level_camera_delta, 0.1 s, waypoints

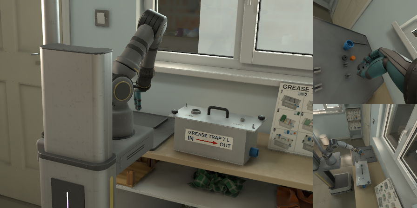R -66 553 1859, 1 100 3, -22 -2 97, 19, tips 13 24 104, 18 56 105, 3 55 105. Base. Camera 692, 1 28 96, 100 -3 0

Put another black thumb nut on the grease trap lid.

R585471486499478500486t501517495i500490497m500495498 B500500500
